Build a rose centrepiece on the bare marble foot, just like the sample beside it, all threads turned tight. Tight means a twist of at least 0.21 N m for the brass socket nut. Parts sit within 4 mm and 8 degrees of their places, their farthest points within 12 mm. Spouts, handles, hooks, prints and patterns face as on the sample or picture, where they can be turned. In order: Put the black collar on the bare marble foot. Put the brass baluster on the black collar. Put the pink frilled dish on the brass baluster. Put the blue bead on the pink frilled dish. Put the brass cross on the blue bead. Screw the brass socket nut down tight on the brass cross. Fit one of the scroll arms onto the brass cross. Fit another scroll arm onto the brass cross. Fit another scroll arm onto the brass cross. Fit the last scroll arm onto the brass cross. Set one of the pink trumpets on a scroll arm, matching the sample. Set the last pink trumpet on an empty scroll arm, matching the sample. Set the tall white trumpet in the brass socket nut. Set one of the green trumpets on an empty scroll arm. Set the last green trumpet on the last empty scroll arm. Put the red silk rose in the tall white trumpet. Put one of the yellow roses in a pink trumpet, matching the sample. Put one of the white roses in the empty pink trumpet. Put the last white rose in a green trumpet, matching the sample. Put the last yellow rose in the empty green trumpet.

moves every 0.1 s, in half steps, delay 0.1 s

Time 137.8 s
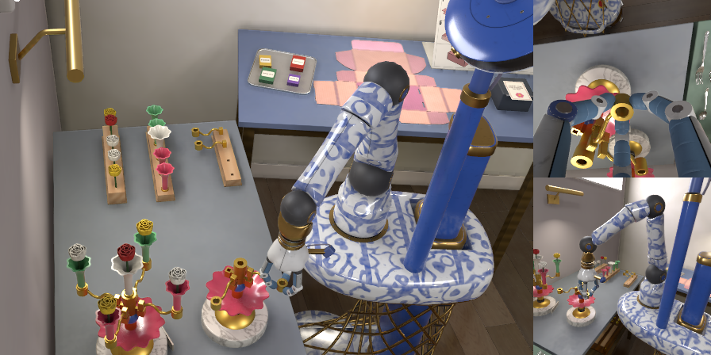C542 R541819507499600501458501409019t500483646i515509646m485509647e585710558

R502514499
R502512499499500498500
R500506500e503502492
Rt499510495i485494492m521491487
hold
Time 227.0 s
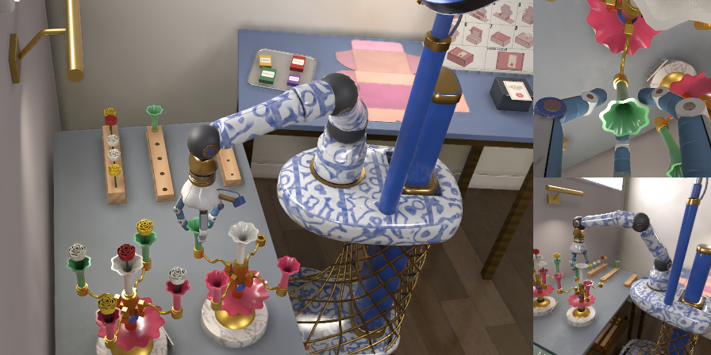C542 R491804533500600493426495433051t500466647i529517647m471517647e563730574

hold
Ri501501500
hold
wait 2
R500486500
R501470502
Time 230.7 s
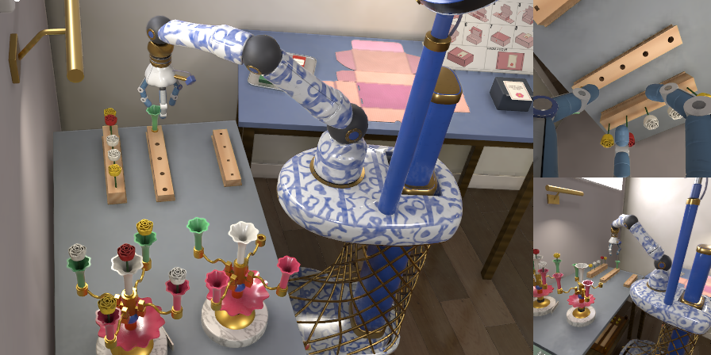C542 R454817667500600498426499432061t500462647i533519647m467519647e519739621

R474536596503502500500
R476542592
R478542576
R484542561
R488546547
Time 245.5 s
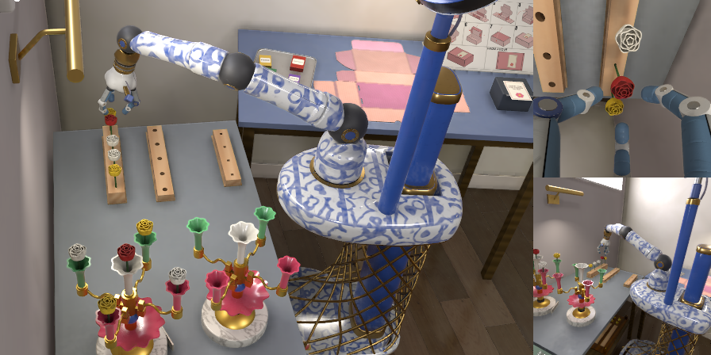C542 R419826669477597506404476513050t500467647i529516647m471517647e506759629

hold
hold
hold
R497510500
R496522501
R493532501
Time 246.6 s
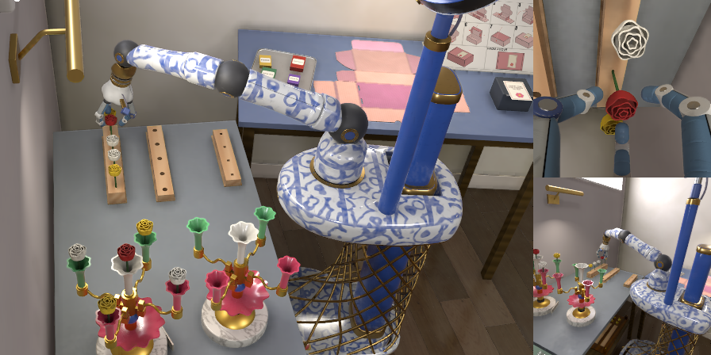C542 R417837670476597506404476513050t500467647i529516647m471517647e504766630

hold
Rt500504500i497499500m502499500
Rt500506500i495498500m504498500
hold
Rt500506500i495497500m504498500
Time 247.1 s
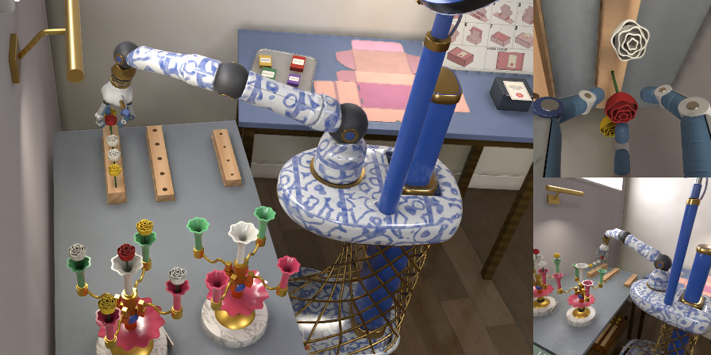C542 R416837670476597506404475512044t500471647i526515647m473516647e504766630

Rt500506500i495497500m504498500
Rt500506500i495497500m504497500
Rt500506500i495497500m504497500
Rt500503500i495497500m504497500
Rt500503499i497498499m502499499
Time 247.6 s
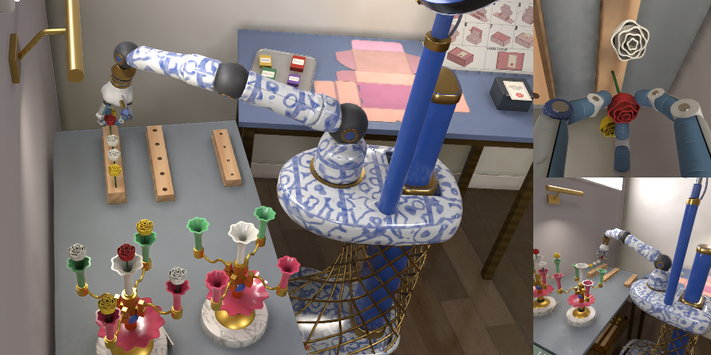C542 R416837670476597506404475512032t500478648i521512648m478513647e504766630

Rt500504498i495497497m505498498
hold
hold
hold
R500486500
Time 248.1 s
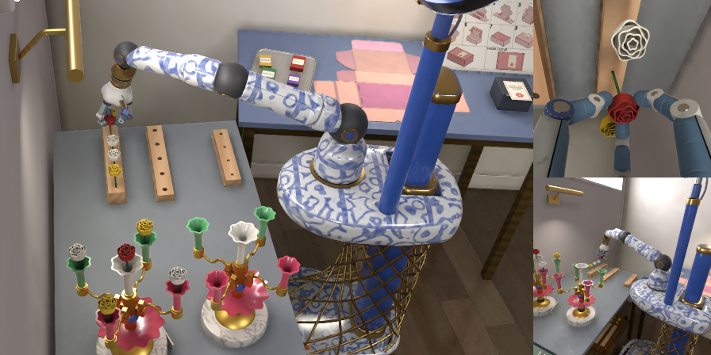C542 R416837670476597506404476513030t500479647i520512646m478513647e504766630

R500470500
R500458500
R502452499
R503452497
R508450494
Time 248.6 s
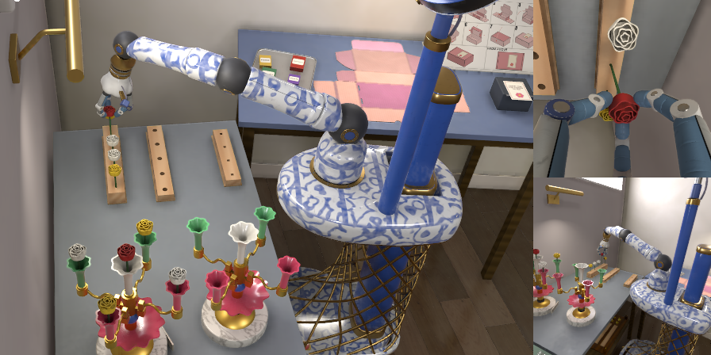C542 R417826669476597506404475512030t500479647i520512646m478513647e505762631

R517450486
R530448474
R545446464
R558444454
R567446446e554428433
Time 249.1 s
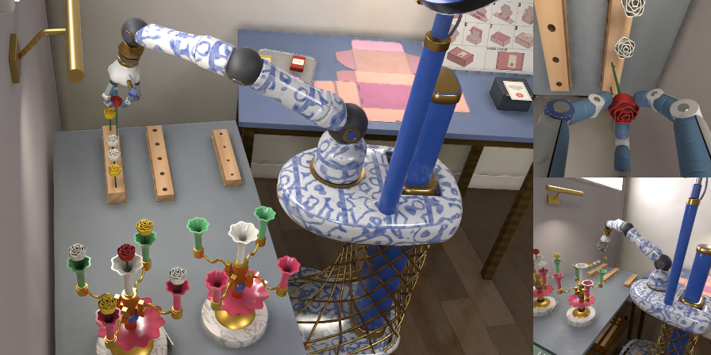C542 R426812662475597506404475512030t500479647i520512646m478513646e514745620

R570448440i497498499m504497498e562432434
R573452438e568434442
R576456438e575438449
R576460438
R576460435
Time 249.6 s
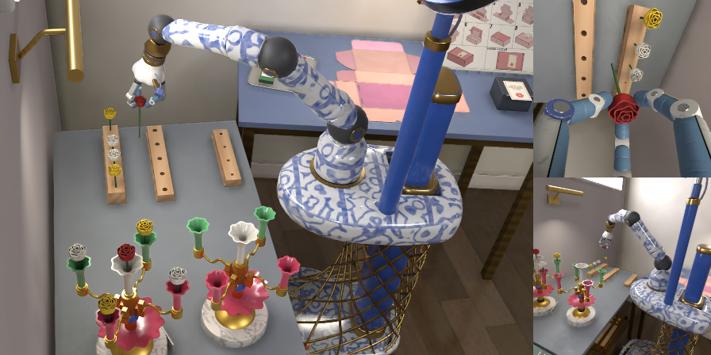C542 R446799645475597506404474512030t500479647i520512646m479512646e534727605

R578460434
R575462434
R573464432e589464484
R571462429502500499500e589468493
R567462424
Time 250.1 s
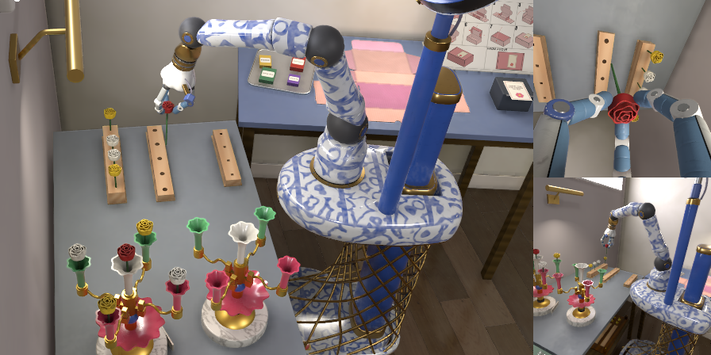C542 R467789626475597506404474512030t500479647i520512646m479512646e560715601

R564462424
R561462424e573484511
R560460420e567492498
R558460417
R555460416
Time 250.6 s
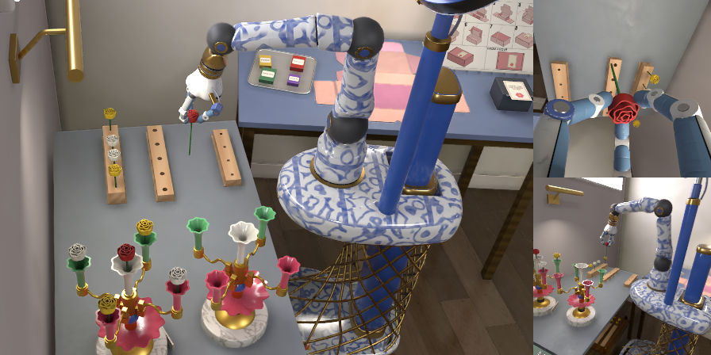C542 R486778603475597506404475512030t500479647i520512646m479512646e581711603

R551460412
R548460409502500499500
R546462409
R540462408
R536460406
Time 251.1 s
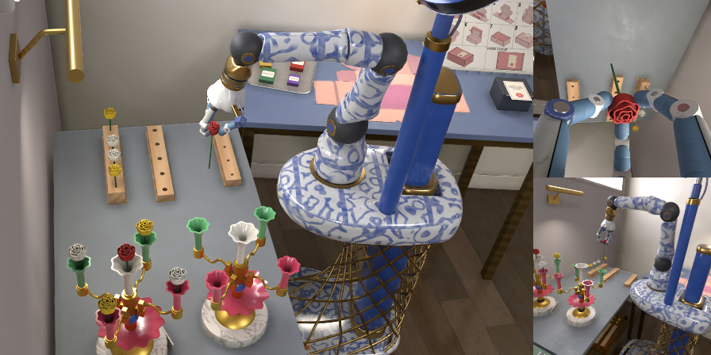C542 R497768581476597507404475512030t500479647i520512646m479512646e592715593

R533462403
R532464402
R531462400500500500500
R529464402
R528466400
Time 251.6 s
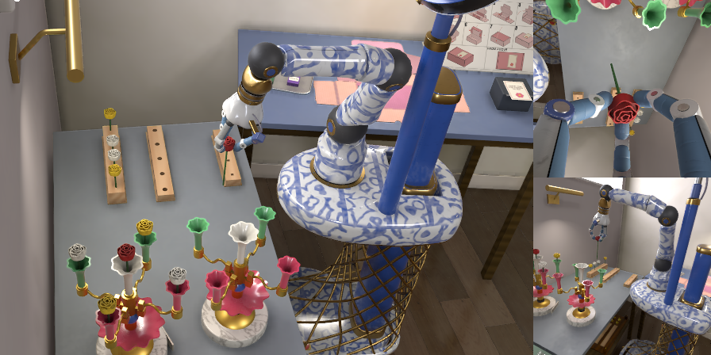C542 R506758555476597508404475512030t500479647i520512646m479512646e592720583

R526468401i497497499m503499499
R528470400
R526474401
R526480404
R523492420
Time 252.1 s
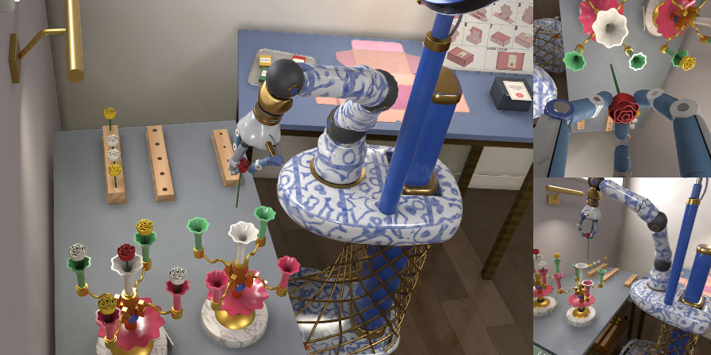C542 R514751528476597508404475512030t500479647i520511647m479513646e582728572

R516502439
R509512464
R504518483
R502512493
R502504499
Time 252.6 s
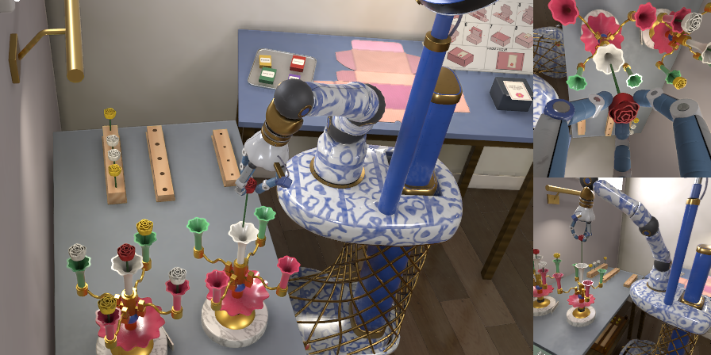C542 R516753519476597508404475512030t500479647i520511647m479513646e578732568

hold
hold
R498510501499500498500
R498526501497500497500e520502496
R498540501
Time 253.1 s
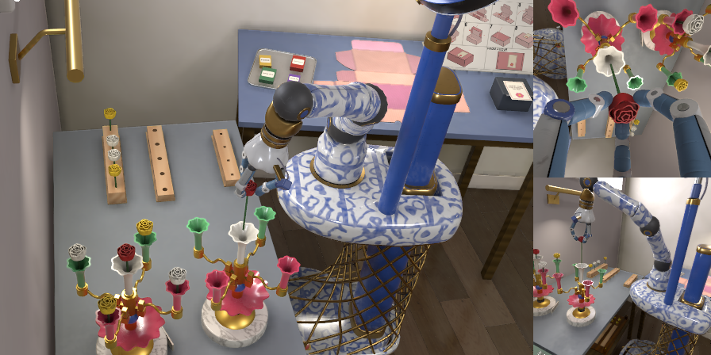C542 R516756519477597507404477512030t500479647i520511647m479513646e581732568

R500550500499500498500t500504498i495498498m503498499
R497556500
R497558500502500499500
R497554500502500499500
R497548500500500497500
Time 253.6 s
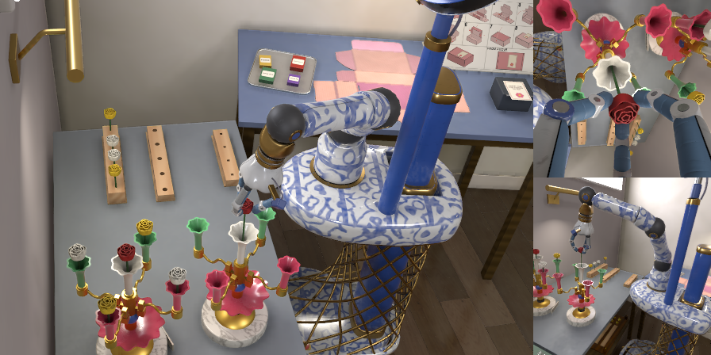C542 R516771519479597507403478512030t500479646i520512646m478513646e588733566

R497542500
R497538500500500497500
R497528500e504512489
R497518500
R497508500
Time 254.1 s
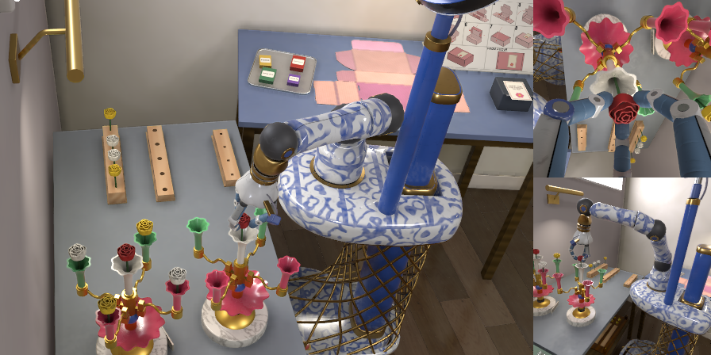C542 R515780519481598507403480512030t500479646i520512646m478513646e589735564

R498502501
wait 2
Rt500502499i497498499m503498499
Rt500501500i499499500m501499500
Rt500499500i501500500m499500500
Rt500499500i501501500m499501500
Rt500499500i501501500m499501500
Rm499501500
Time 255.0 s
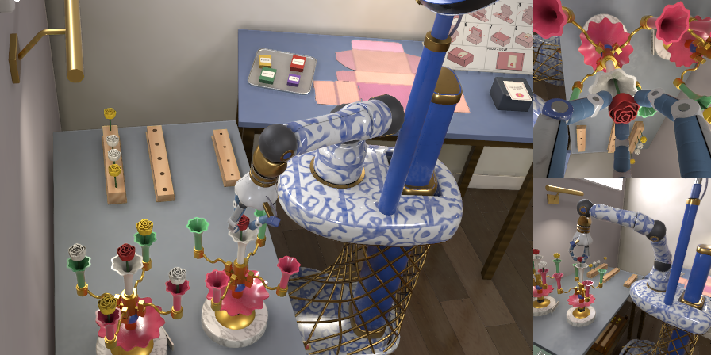C542 R515781519481598507403480512034t500478647i521513647m476514646e589736564

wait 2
Rm501499500
Rm502499500
Rt500498500i502501500m501499500
Rt500490500i507504500m495503500
Rt500488500i509504500m492504500
Ri507503500m493504500
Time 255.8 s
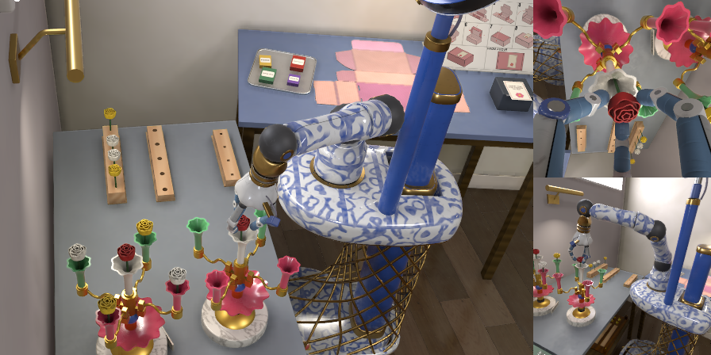C542 R515781519481598507403480512048t500468647i528516647m472516647e589736564

hold
hold
hold
hold
R504484499
R507470499t500501500i498499500m501500500
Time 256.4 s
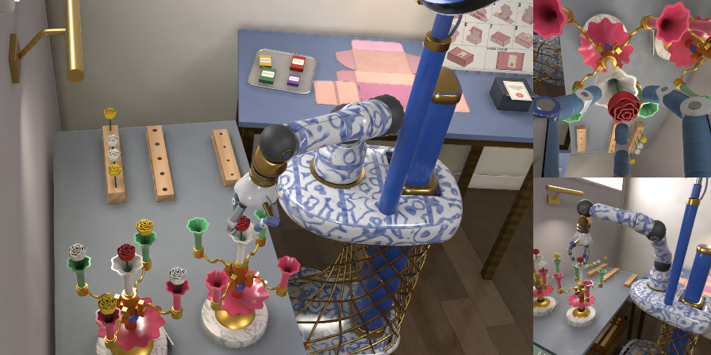C542 R515779519481598507403480512053t500465647i530517647m470517647e589735565

R504462502i499500500
R501462507
R494474524
R483490541
R471506562500496500500
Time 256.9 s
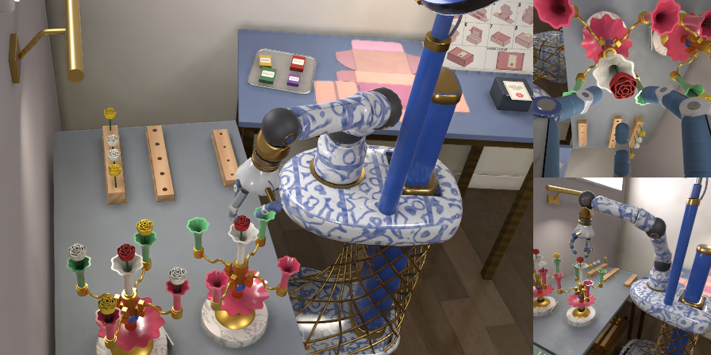C542 R514772523481598507403480512052t500466647i529517647m471517647e588732568

R461518578498492501500e517472530
R457526589497490503500e517472533
R454530591498490504500
R454532591498488504500
R455534589497488505500
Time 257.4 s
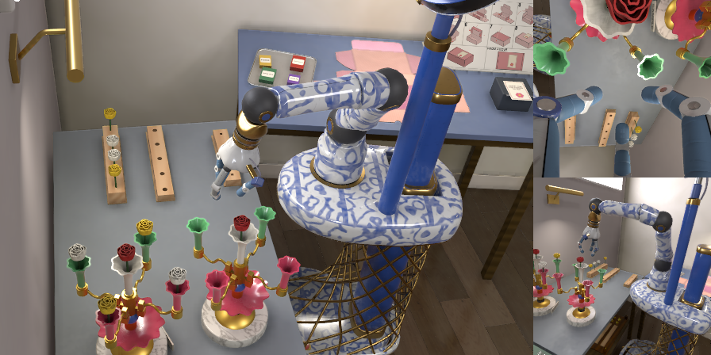C542 R502780547478598502402478503051t500466647i529517647m471517647e590723578

R452536588497488505500
R449538588497488505500e479478531
R445538586498488504500
R445536584500488506500
R441536582498488507500
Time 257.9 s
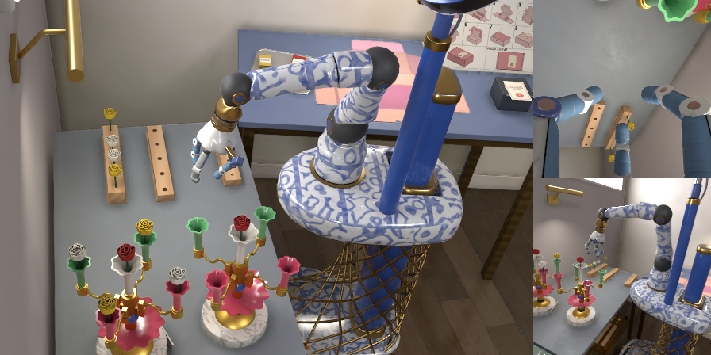C542 R488790570474597496404474493051t500466647i529517647m471517647e583717587

R440536580497488505500
R437538580497488505500
R434538577498488507500
R435538574498488507500e434510509
R432536571498490507500
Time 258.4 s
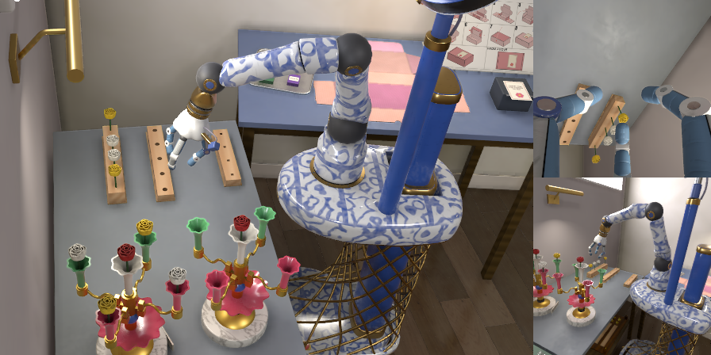C542 R470801591471595490406469483051t500466647i529517647m471517647e567716593

R426538571498490507500
R426538571497488505500
R427538568498488507500
R427542565498488507500
R428546561497488508500e417540523
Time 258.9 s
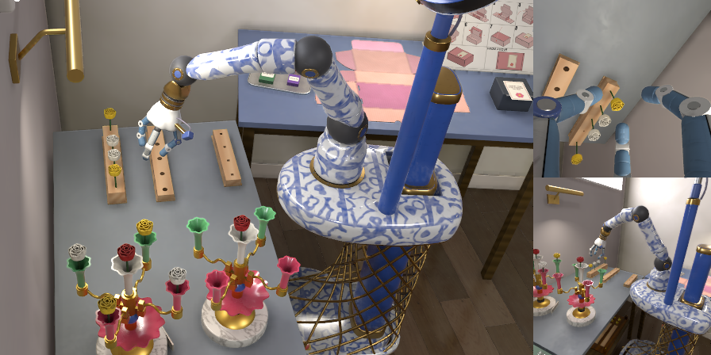C542 R448813611467593485411464472051t500466647i529517647m471517647e544724598

R429550558497490508500
R435552550498492507500
R444552542500492506500
R455554530498494504500
R466554519
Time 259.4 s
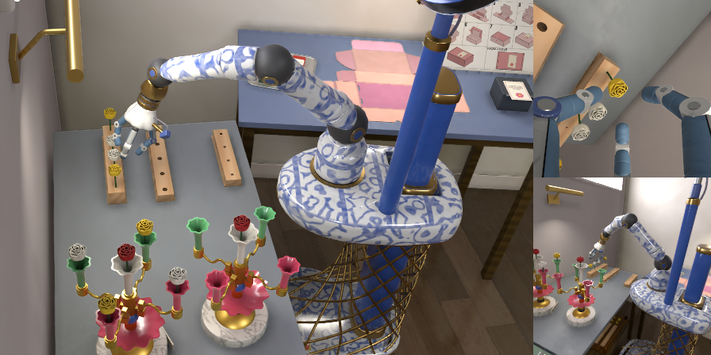C542 R434826623465592481415460467051t500466647i529517647m471517647e525736605

R475546508500498503500
R486534502
R495518497
R499506498
hold
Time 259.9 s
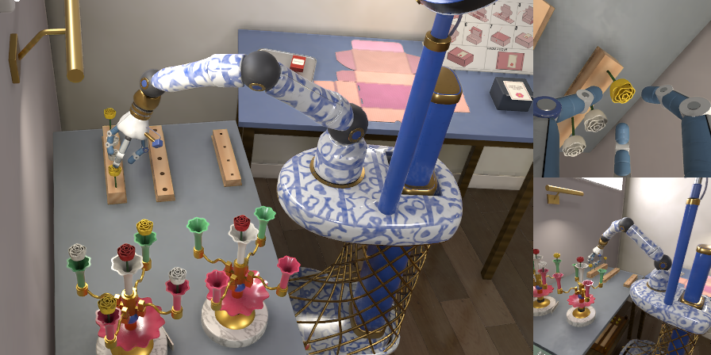C542 R430834623464591481415459466051t500466647i529517647m471517647e520741606

hold
R496510498
R493520495
R489528493e486522493
R486532493
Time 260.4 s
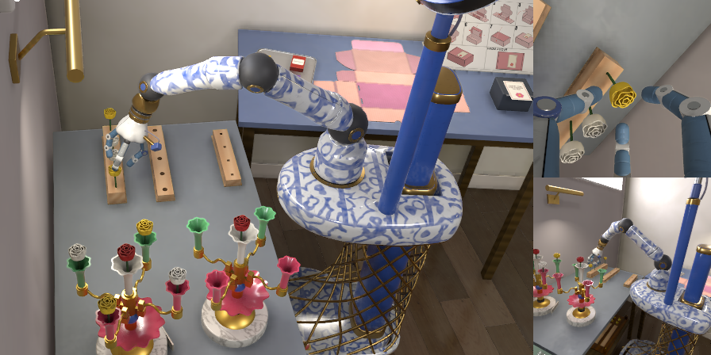C542 R429838623464591481415459466051t500466647i529517647m471517647e518743606

R489530493
R492524497
hold
R499504498
hold
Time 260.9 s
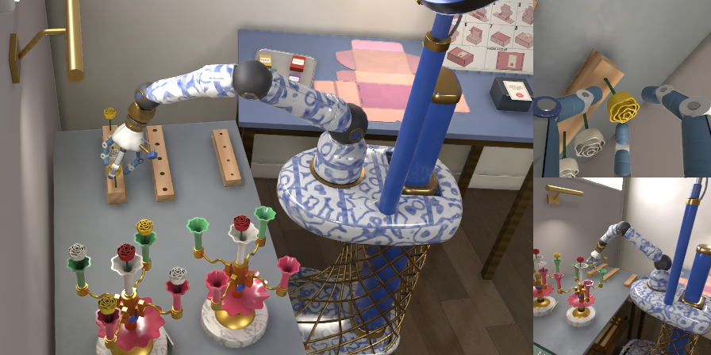C542 R427843622464591481415459466051t500466647i529517647m471517647e516747606

Rt500505500i495497500m504497500
R500498500
Rt500505500m504497500
Rt500505500i495497500m504498500
Rt500505500i495497500m504498500
